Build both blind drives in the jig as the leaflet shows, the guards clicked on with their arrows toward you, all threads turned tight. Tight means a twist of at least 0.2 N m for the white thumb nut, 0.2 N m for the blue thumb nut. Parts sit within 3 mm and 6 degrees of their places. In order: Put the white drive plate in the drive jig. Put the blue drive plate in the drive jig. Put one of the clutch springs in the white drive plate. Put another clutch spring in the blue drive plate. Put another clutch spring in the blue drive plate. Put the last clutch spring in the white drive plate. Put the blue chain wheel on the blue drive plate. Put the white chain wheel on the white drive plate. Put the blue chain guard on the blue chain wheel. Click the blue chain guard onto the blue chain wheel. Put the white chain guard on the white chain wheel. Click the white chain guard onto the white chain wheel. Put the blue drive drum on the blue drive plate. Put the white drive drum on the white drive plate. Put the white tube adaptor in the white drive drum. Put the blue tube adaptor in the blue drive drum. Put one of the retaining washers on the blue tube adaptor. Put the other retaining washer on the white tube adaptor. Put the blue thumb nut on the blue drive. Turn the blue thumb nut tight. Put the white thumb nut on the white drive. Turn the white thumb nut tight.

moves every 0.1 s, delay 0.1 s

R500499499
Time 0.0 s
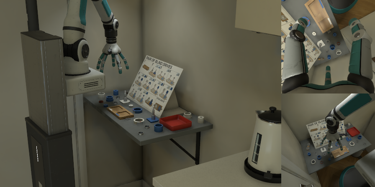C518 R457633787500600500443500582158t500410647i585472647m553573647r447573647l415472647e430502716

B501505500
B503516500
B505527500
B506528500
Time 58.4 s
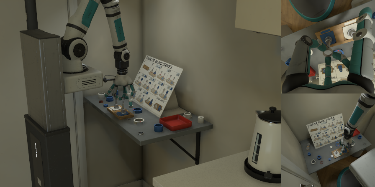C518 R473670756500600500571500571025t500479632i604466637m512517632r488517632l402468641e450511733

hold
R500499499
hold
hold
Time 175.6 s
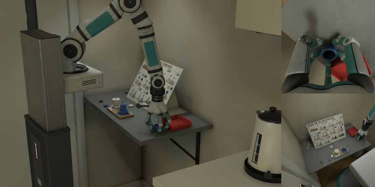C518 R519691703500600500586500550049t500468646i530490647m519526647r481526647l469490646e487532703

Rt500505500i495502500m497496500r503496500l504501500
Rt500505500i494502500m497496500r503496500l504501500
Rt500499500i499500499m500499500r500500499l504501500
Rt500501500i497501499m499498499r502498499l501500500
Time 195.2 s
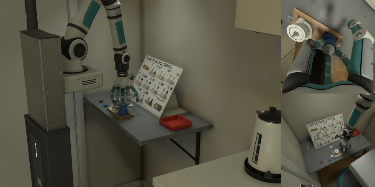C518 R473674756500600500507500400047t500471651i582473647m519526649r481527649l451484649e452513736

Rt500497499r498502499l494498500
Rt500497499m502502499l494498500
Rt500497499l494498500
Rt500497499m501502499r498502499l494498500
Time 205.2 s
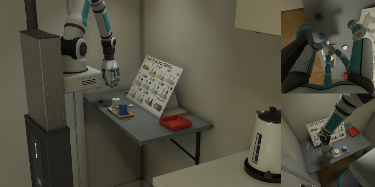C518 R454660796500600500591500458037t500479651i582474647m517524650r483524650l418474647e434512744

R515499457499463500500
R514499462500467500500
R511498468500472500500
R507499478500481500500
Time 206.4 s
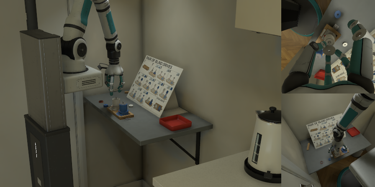C518 R460661777500600500599500517037t500479651i582474647m517524650r483524650l418474647e437508736

hold
hold
R501508499
R502517499
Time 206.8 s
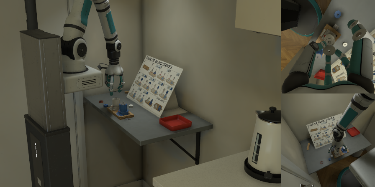C518 R461662777500600500599500517037t500479651i582474647m517524650r483524650l418474647e438509737

R501521499
R500519500
R500514499
R500509498
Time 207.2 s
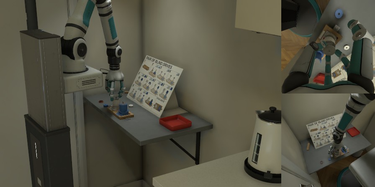C518 R461671777500600500599500517037t500479651i582474647m517524650r483524650l418474647e442514744

R500507498
R500506499
R500503499
R499501499
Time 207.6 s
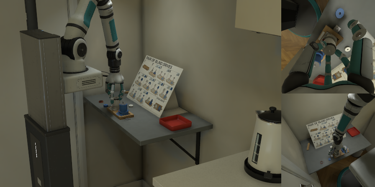C518 R461673777500600500599500517037t500479651i582474647m517524650r483524650l418474647e443515746

Rt500507498
hold
Rt500505499m499498499
Rt500501500m500499500r501499500
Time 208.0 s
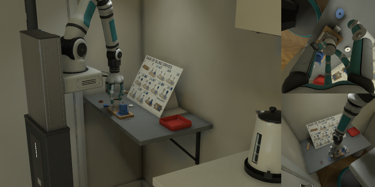C518 R461673777500600500599500517037t500480651i582474647m517525650r483524650l418474647e443515746

Rt500499500m500499500r500500499
Rt500498500i501500500m501500500r499500500l499500500
Ri502499500m501501500r499501500l498499500
Rt500498499r499501500
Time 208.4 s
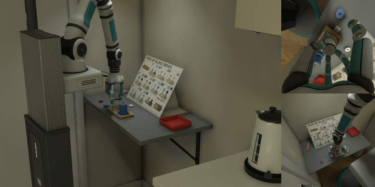C518 R461673777500600500599500517040t500478651i583473647m517525650r482524650l417473646e443515746

hold
Ri499500500m501501500r499501500l501500500
R500499498t500499500i498501500r499501500l502501500
R500494498i497501500l503501500
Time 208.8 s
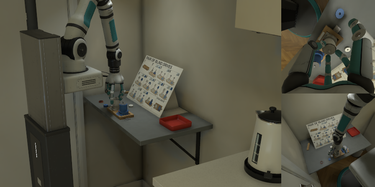C518 R461674777500600500599500517042t500476650i583473647m518527650r481526650l417473647e443515746

R499487500i497501500l503501500
R493480506500497499500t500501499m500500499r501500499
R485479514499492499500t500501498i498501500m501501498r500500498l502501500
R475497526498486499500t500499497i498501500m503502498r499502498l503501500
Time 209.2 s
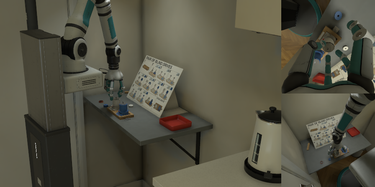C518 R457666781501600499597499524042t500477649i579474647m518527648r481526649l421474647e438511742

R468519535498483499500t500495497i497501500m503502498r497503498l503501500
R468532535498483499500t500492498i497501500r498503499l503501500
R474533528499486499500t500491499i497501500r499502499l502501500
R485526515500492499500t500492500l502501500
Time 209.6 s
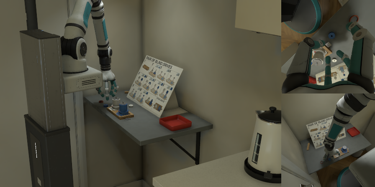C518 R445678794503600496590499544051t500470647i576475647m521528647r479528647l424476647e433521758

R494517504500497500500i498501500l503501500
R499509499i498501500
R500504499i497501500l503501500
Ri497501500l503501500
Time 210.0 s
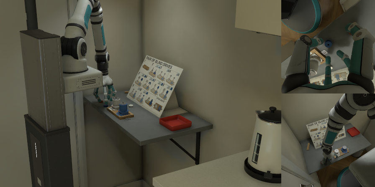C518 R444683796504600496589499546054t500465647i573477647m521528647r479529647l427477647e433525763

Ri497501500l503501500
R499499499i497501500l503501500
Ri497501500l503501500
Ri497501500l503501500
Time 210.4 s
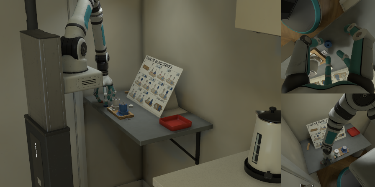C518 R444683796503600496589499546054t500465647i570478647m521528647r479529647l431478647e433525763

Ri497501500l503501500
Ri497501500l503501500
Ri497501500l503501500
Ri497501500l503501500
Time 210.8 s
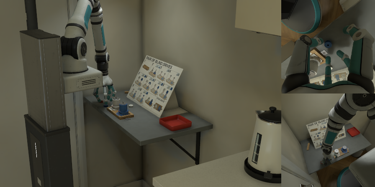C518 R444683796503600496589499546054t500465647i567479647m521528647r479529647l434479647e433525763

Ri497501500l503501500
Ri497501500l503501500
R500500499t500503500i498500500m498498500r502497500
R500502499t500506500i496501500m497496500r503496500l505501500
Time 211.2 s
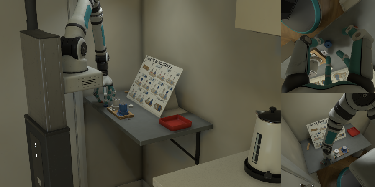C518 R444683796503600496589499546054t500465647i564480647m521528647r480528647l437480647e433525763

R500503499i493502500m497496500r503496500l508502500
R500504498i490503500m497496500r502497500l510503500
R500504498i489504500l511504500
R500504499i489504500l511504500
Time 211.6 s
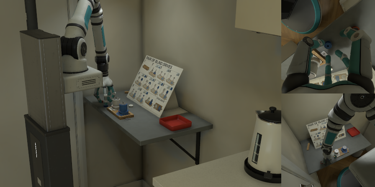C518 R444685796503600496589499547043t500471647i555482647m518524647r482524647l446482647e433527764

R500505499i489504500l511504500
R500506499i488503500l511504500
R499506499i488503500l511503500
R499506499i488504500l512503500
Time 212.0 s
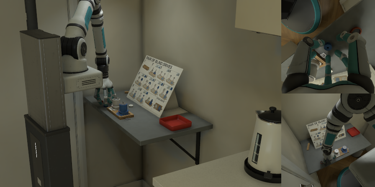C518 R444688796503600496589499546042t500471647i542486647m517523647r483524647l459487647e434529766

R500505499i489504500l511503500
R500504499i489504500l511503500
R500504498t500505498i495502498m496494497r505493497l505502498
R500503498t500500499i498501500m500501500r500499500l501501500
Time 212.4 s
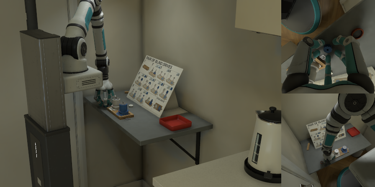C518 R444690796503600496589499546040t500472647i530490647m516522646r483523646l471490646e434531767

R500502499t500499500i498501500m501501500l502501500
R500502499m502503501r498503501
hold
hold
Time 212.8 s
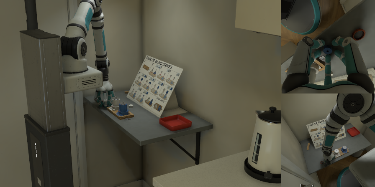C518 R444692796503600496589499546041t500471646i528491646m517523646r483523646l472491646e434532768

Ri499500500
hold
Rt500502500i498500500m499498500r501498500l502501500
Rt500505500i496501500m497497500r503496500l504501500
